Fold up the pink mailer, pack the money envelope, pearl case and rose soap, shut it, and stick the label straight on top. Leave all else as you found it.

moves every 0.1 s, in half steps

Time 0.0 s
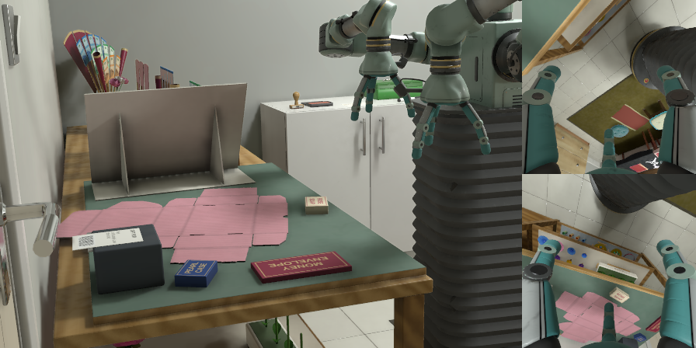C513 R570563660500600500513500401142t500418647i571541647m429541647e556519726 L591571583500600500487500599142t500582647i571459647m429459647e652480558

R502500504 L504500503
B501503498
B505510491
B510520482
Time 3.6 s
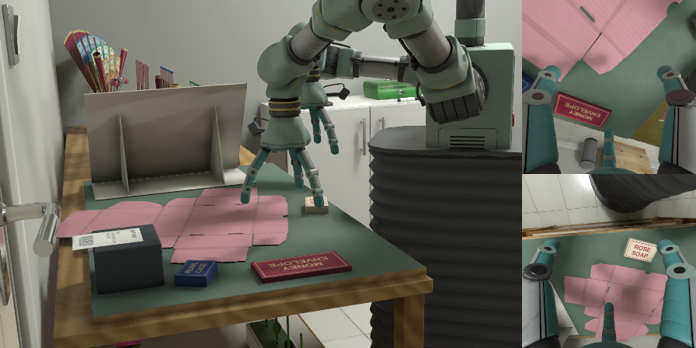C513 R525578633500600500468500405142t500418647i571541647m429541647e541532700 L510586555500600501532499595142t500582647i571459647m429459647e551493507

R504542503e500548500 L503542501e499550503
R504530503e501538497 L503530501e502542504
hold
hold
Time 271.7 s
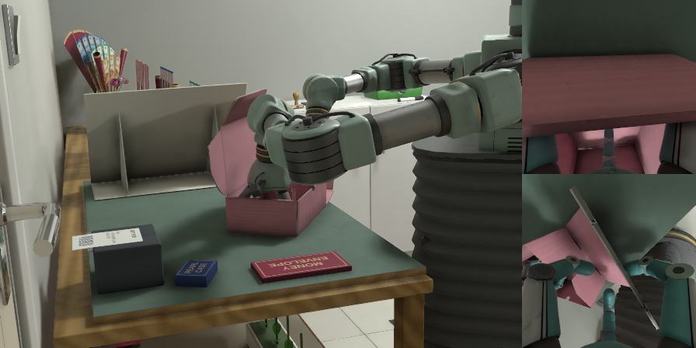C513 R525599638483586452596525511046t500469633i528516633m474515632e592543707 L501610585495598517402498483075t500530632i525485629m433461647e520556507

R486434458501500502500i498499499
R486438453502500504500
R484442450503500505500i497498499
R483446445504500507500e464466472
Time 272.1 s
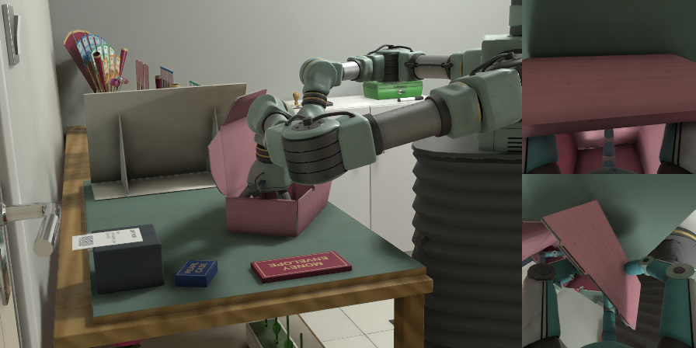C513 R523589631482587454596526512046t500470633i528516633m474515632e587537704 L501610585495598517402498483075t500530632i525485629m433461647e520556507

R483454443502500508500i497498499e467468473
R483462443502500508500i497498499
R480470443501500506500
R480474443501500506500i497499499
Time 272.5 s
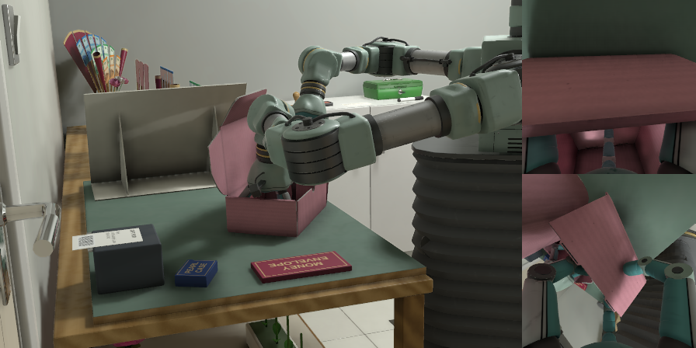C513 R520582622478587455595530512045t500470633i526515633m474515632e581532699 L501610585495598517402498483075t500530632i525485629m433461647e520556507

R480480438501500506500
R480488438501500506500
R480498438
R481508444501504502500i499500500
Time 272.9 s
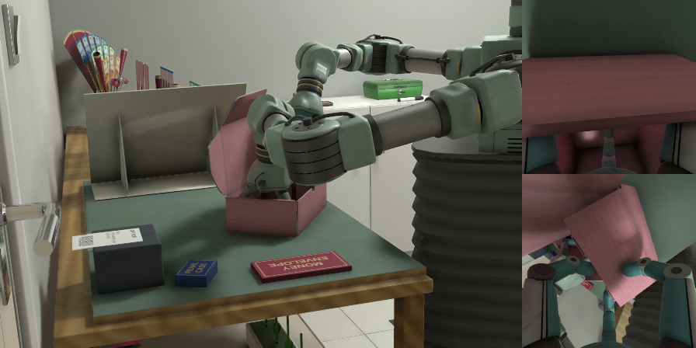C513 R516579612475586456594533512044t500470633i525515632m473515633e575531693 L501610585495598517402498483075t500530632i525485629m433461647e520556507

R481508465493526492500i500499500
R481506486488550482500i500499500m501500500
R480502502480570472500
R482502508478578469500
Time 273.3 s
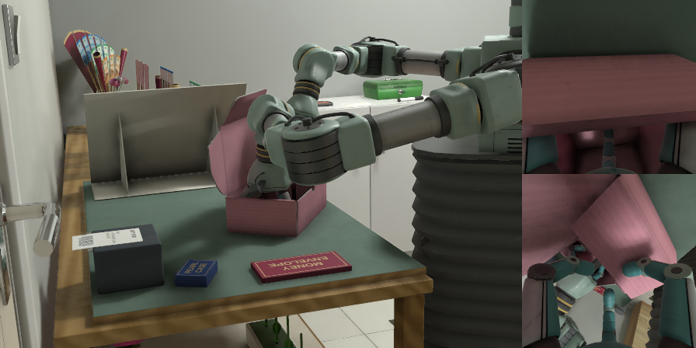C513 R513581608473586457596526490044t500469633i525514632m474515633e571532689 L501610585495598517402498483075t500530632i525485629m433461647e520556507

R484502513475580468500i501500501
R486504517475580468500
R488504520473580467500i501501501
R489504522473580467500
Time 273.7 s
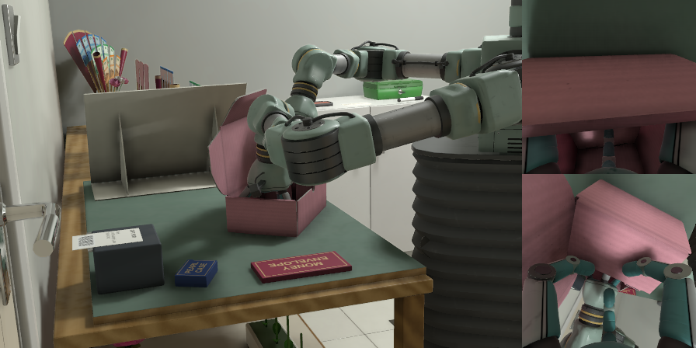C513 R510581611469585458584504446044t500469633i525515632m474515633e572535690 L501610585495598517402498483075t500530632i525485629m433461647e520556507

R493506524472578465500i502501502
R497508524474578464500
R500510525473576463500i502500501
R502510524473576463500
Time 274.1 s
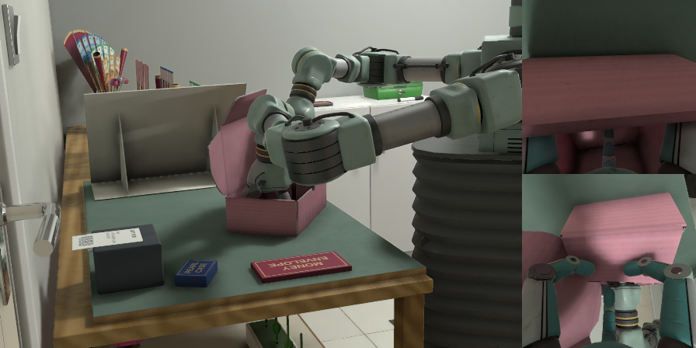C513 R509582615468585459551479417045t500469633i525515633m474515633e574539692 L501610585495598517402498483075t500530632i525485629m433461647e520556507

R504510523471576464500
R508510523471578464500i502500501
R510512522470578462500e514522513
R512512521473574463500e513520511
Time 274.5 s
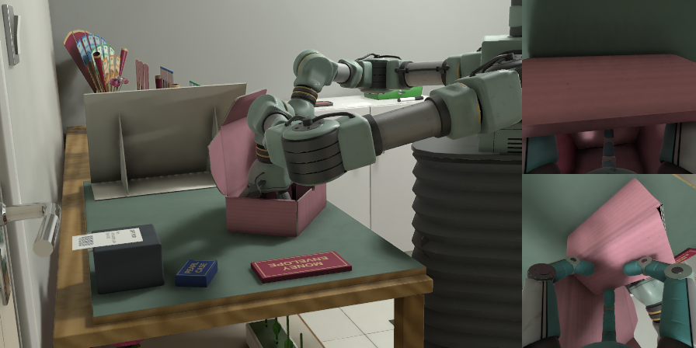C513 R510584619467585459505458409045t500469633i526515633m474515633e576544694 L501610585495598517402498483075t500530632i525485629m433461647e520556507

R510522515484554470500
R508530507497530479500
R505538504510512485500
R504542503517504489500
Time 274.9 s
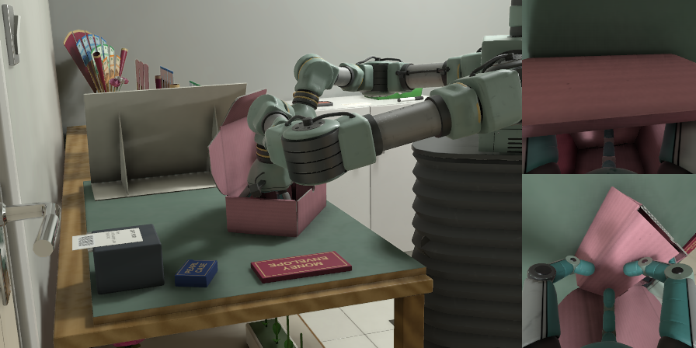C513 R512587621470587460478453414045t500469633i526516633m474515633e576545694 L501610585495598517402498483075t500530632i525485629m433461647e520556507

R501540502518502490500i502499501
R502536499518502492500
R501532497519502494500i503498501
R500528496518502495500i503498501
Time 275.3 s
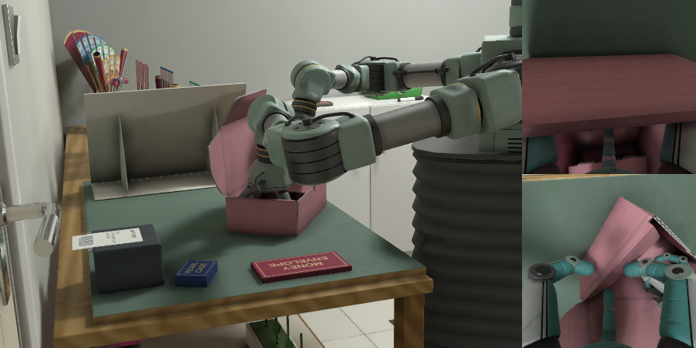C513 R512594621474592470474464411045t500469633i526516632m474515633e573544691 L501610585495598517402498483075t500530632i525485629m433461647e520556507

R498522496i503498501
R499512498508500498500t500499500i501498501m501499500
Rt500501499i497497499m504498498
Rt500504498i493496497m507496497
